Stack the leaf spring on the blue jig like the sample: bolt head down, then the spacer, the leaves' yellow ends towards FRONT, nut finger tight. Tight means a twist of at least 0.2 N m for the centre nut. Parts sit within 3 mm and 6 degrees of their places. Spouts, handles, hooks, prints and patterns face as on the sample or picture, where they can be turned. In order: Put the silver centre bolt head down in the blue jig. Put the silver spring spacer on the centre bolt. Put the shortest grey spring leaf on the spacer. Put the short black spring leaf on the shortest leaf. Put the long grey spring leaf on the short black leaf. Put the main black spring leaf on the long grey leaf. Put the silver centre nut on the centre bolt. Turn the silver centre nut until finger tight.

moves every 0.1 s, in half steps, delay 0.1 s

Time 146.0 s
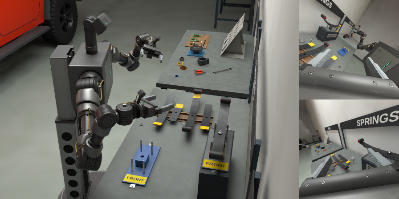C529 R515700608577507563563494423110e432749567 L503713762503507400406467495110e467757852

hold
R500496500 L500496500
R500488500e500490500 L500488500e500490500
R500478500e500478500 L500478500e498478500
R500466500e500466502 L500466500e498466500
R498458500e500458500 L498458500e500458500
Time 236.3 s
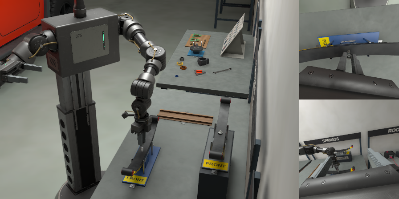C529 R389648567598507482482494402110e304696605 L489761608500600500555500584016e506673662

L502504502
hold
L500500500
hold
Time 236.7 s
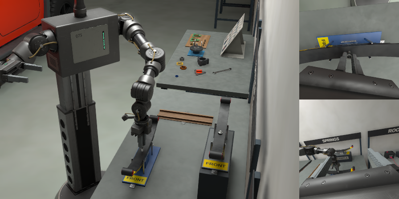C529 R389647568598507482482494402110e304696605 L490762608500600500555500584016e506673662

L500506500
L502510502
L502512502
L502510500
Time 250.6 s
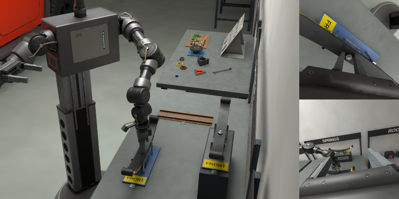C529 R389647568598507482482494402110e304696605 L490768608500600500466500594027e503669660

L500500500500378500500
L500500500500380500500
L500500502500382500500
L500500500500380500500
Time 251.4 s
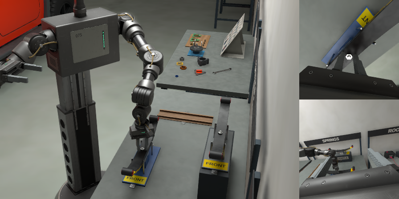C529 R389647568598507482482494402110e304696605 L490768608500600500410500456027e504679663

L500500502500380500500e500510500
L500500502500380500500e502502500
L500498500500380500500
L500500500500380500500e498500498
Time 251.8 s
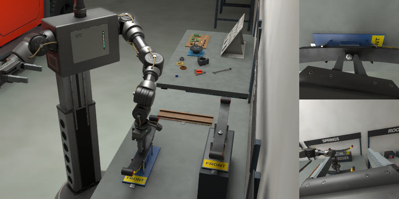C529 R389648568598507482482494402110e304696605 L490768608500600500472500404027e504680663

L500500502500380500500e500498498
L500498500500380500500e500496498
L500500500500380500500e498500500
L500500500500380500500e496500498
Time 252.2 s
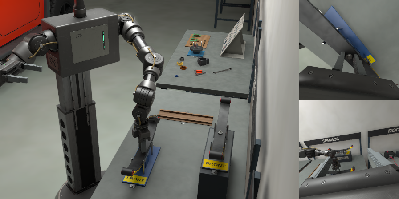C529 R389647568598507482482494402110e304697605 L490768608500600500552500415027e503680663

L500500502500378500500e498500496
L500500502500380500500e500498500
L500500500500380500500
L500500500500380500500e498500500
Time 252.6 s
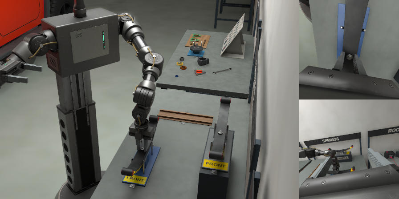C529 R389647568598507482482494402110e304696605 L490768608501600500598499482027e503680663

L500500502500378502500e502498498
L500498500500378500500
L500500500500380500500e498506502
L498502502500404500500
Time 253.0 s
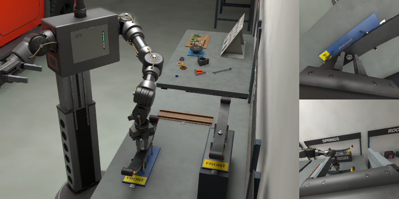C529 R389647568598507482482494402110e304697605 L490768608500600500579500561027e503681663

L500500500498448500500
hold
hold
hold
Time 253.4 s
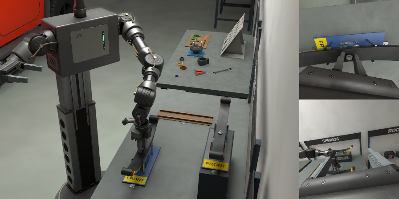C529 R389647568598507482482494402110e304697605 L490768608500600499555500584027e503682664

L500500500500500500484
hold
hold
hold
hold
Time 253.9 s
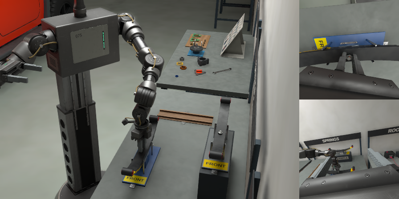C529 R389647568598507482482494402110e304697605 L490768608500600500555500584017e503682664

hold
L500500500500526500500
L500500500500570500500
L500498500500606500500
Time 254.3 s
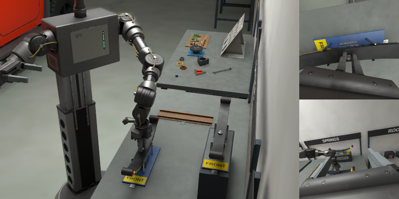C529 R389647568598507482482494402110e304696605 L490768608500600499571500571016e503681664

L500498500500618500500
L500498500500620500500
L500498500500620498500
L500498498500620498500e498470490
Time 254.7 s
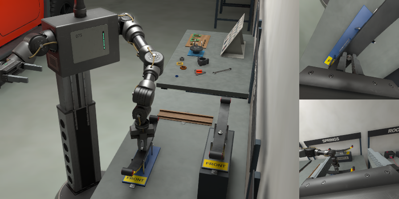C529 R389647568598507482482494402110e304697605 L490768608500600500600500495016e504677663

L498498498500620500500
L498498498500620500500
L498498500500620500500
L498498500500622500500
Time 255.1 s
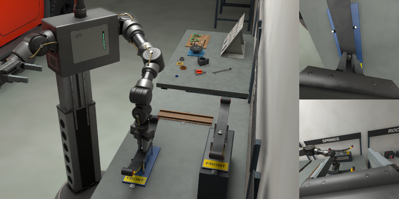C529 R389647568598507482482494402110e304697605 L490768608500600500564500423016e504672661

L498498500500622500500
L498498500500622500500
L496498500500620500500
L496498500500620500500e496484498
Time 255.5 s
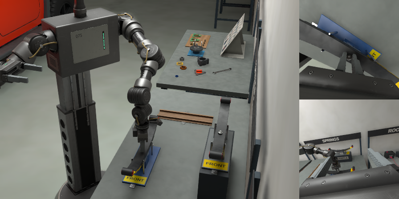C529 R389647568598507482482494402110e304697605 L490768608500600500485500401016e502667660

L496498500500620500500e498494500
L496498502500622500500e502500502
L498498502500620500500e502498502
L498498502500622502500e504500502
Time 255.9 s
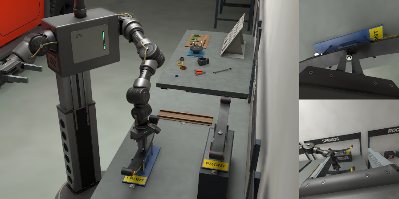C529 R389648568598507482482494402110e304696605 L490768608501600500416501445016e502666659

L498498502500620502500e504502502
L498498502500620500500e502500502
L498498502500620500500e500496500
L498498502500620500500e502498502
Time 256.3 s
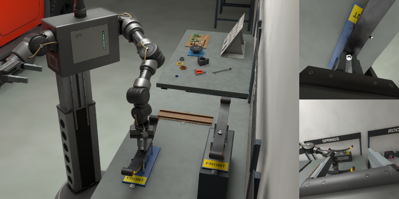C529 R389647568598507482482494402110e304696605 L490768608501600500403501525016e502666659

L498498502500622500500e504502502
L500496502502620500500e500500502
L500496502502622502500e500502500
L500496502500620502500
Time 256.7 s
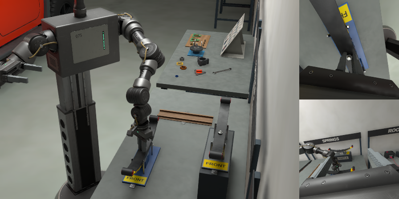C529 R389648568598507482482494402110e304696605 L490768608500600500454500589016e502667660

L500496502500620500500
L500496502500620500500
L500496500500622500500
L500496500500596500500
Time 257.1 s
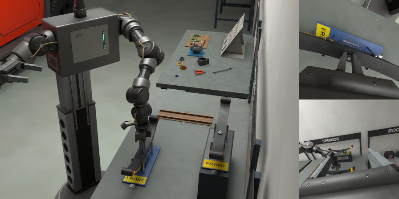C529 R389647568598507482482494402110e304697605 L490768608500600500535500593016e500662658

L500496500500550498500
hold
hold
hold
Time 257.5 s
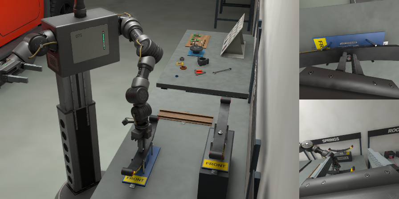C529 R389648568598507482482494402110e304697605 L490768608500600500555500583016e499660658

hold
L502494500
hold
L502492500
hold
hold
L500492500500500500511
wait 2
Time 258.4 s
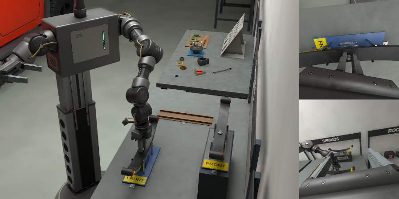C529 R389648568598507482482494402110e304696605 L490768608500600500555500583017e499660658

hold
hold
hold
L500502500500476500500
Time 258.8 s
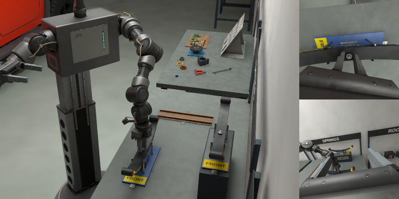C529 R389647568598507482482494402110e304697605 L490767608500600500555500584027e500659658

L500502500500430500500
L500500500500394500500
L500500502500380500500
L500500502500380500500
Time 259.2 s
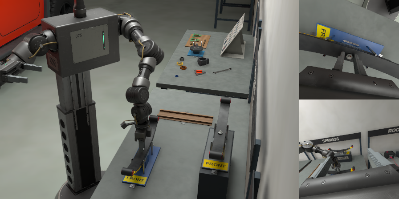C529 R389648568598507482482494402110e304697605 L490767608500600500497500600027e502664659

L502500502500380500500
L502500500500380500500
L500502500500380500500
L500500500500380500500
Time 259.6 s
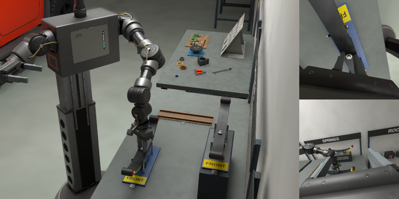C529 R389648568598507482482494402110e304697605 L490767608500600500424500565027e503670661

L500500502500380500500
L500500502500380500500
L500500500500380500500
L498500500500380500500
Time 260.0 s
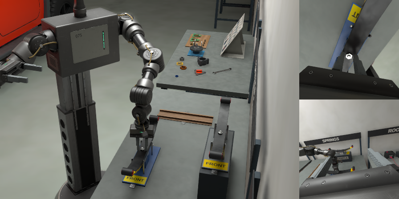C529 R389647568598507482482494402110e304697605 L490767608500600500401500486027e504675662

L498500500500382500500
L500500500500380500500
L502500500500380500500
L502500502500378500500e498510500
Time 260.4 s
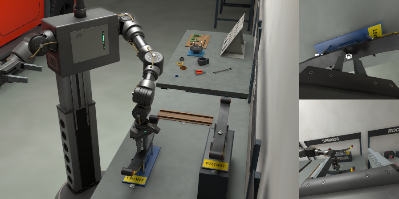C529 R389648568598507482482494402110e304697605 L490767608500600500443500418027e504680663

L500500502500378500500
L500498500500380500500e500496498
L500500500500380500500
L500498500500380500500e500496496
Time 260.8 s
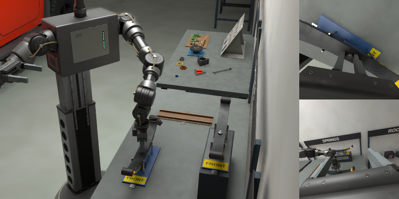C529 R389648568598507482482494402110e304697605 L490767608500600499523499403027e504680663

L498502502500380500500e498498496
L502498500500380500500e500494498
L500500500500380500500
L500500500500378500500e498500500
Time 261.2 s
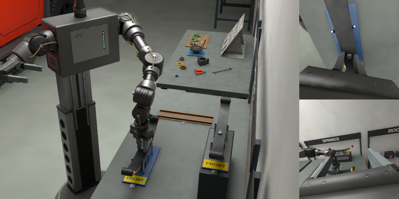C529 R389647568598507482482494402110e304696605 L490767608500600500588499452027e503680663

L498502502500378502500e502498500
L500498500500380500500
L500500502500380500500e500500500
L500500502500380500500
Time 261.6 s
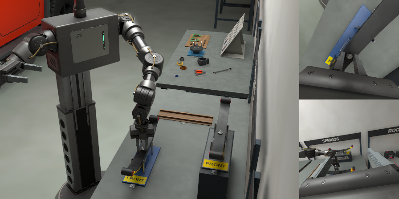C529 R389647568598507482482494402110e304697605 L490768608500600500594500534027e503680663

L502498500500380500500
L500500502500404502500
L500500500500450500500
hold
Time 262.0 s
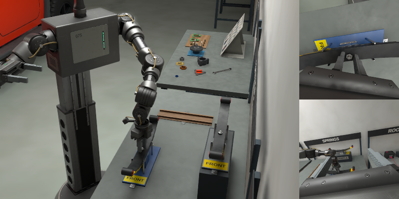C529 R389647568598507482482494402110e304697605 L490767608500600500556500583027e503682664

hold
hold
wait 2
L500502500
hold
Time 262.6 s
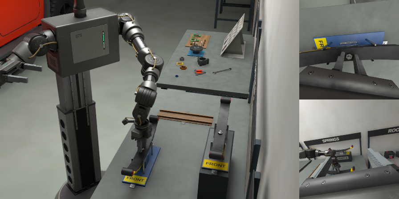C529 R389647568598507482482494402110e304697605 L490768608500600500555500583027e503682664

hold
L500500502
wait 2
L500500500500500500484
hold
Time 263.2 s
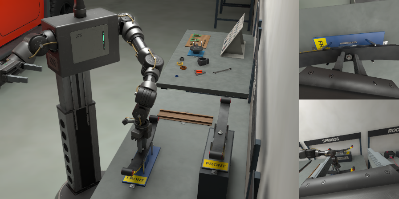C529 R389647568598507482482494402110e304697605 L490768608500600500555500583027e503683664

hold
hold
hold
hold
L500500500500524500500
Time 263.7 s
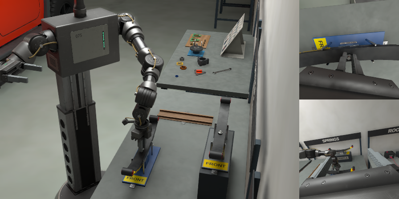C529 R389647568598507482482494402110e304697605 L490768608500600500555500583016e502683664

L500500500500568500500
L500500500500606500500e506478498
L500500500500620500500
L500500500500620500500
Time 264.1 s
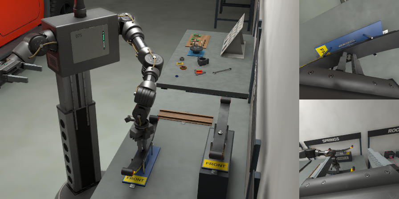C529 R389647568598507482482494402110e304697605 L490768608500600500589500546016e503679663

L500500500500620500500
L498498500500620500500
L498498500500622500500
L498498500500620500500e500470492
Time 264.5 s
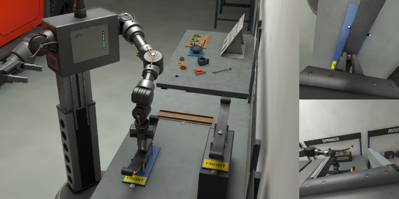C529 R389648568598507482482494402110e304697605 L490768608500600500594500465016e504675662

L498498500500620500500
L498498500500620500500
L498498500500620500500
L498498500500622500500
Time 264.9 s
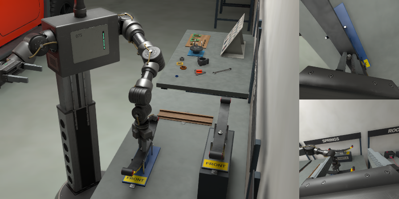C529 R389647568598507482482494402110e304697605 L490768608500600500537500407016e503670661

L498498500500620500500
L496498500500622500500e494480494
L496498502500622500500e500496498
L496498502500620500500
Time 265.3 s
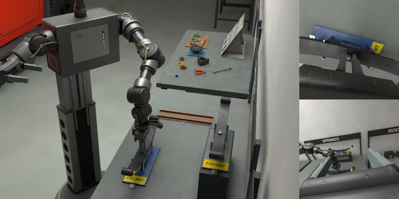C529 R389648568598507482482494402110e304697605 L490768608500600500455500410016e502666660

L498498502500620500500e502498500
L498498502500620500500e500500498
L498498502500620500500e504508502
L498498502500620500500e502502500
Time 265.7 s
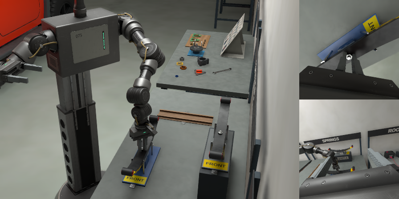C529 R389648568598507482482494402110e304697605 L490768608500600500404500473016e502666660

L498498502502622500500e500502502
L498498502502622500500e498498502
L500498502500620500500e502498500
L500498502500620502500e502498500
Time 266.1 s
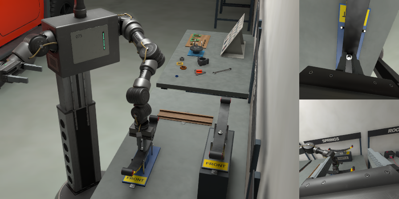C529 R389647568598507482482494402110e304696605 L490768608501600500416501554016e502666660

L500498502500620500500e502500500
L500496502500620500500e502496500
L500496502502620500500
L500496502502620500500
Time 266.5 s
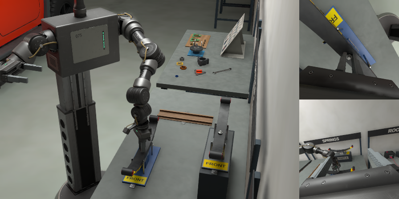C529 R389648568598507482482494402110e304697605 L490768608500600499483501599016e502665659

L500496502500620500500
L500496502500596500500
L500496500500550500500
L500496500500516500500
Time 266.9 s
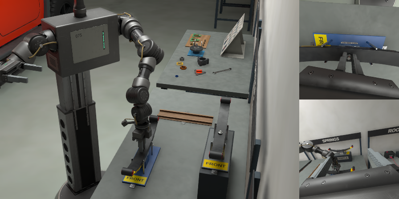C529 R389648568598507482482494402110e304697605 L490768608500600500553500585016e500661658

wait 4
L500494500
hold
hold
L500494500500500500511
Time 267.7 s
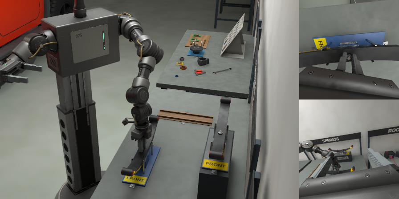C529 R389648568598507482482494402110e304697605 L490768608500600500555500583016e500661658

hold
hold
hold
L500500502500474500500
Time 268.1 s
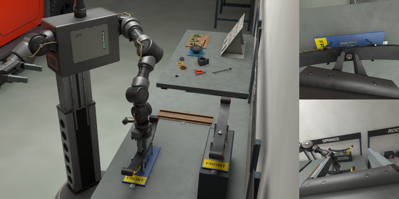C529 R389647568598507482482494402110e304697605 L490767608500600500555500583027e500660658

L500500500500430500500
L500500500500394500500
L500502502500380500500
L500500502500380500500
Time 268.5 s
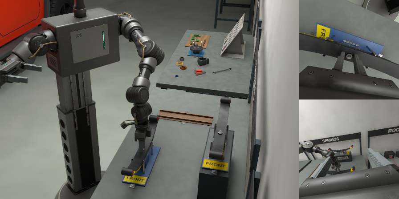C529 R389648568598507482482494402110e304697605 L490767608500600500496500600027e502664659

L500500502500382500500
L500500500500380500500
L500500500500380500500
L500500500500380500500
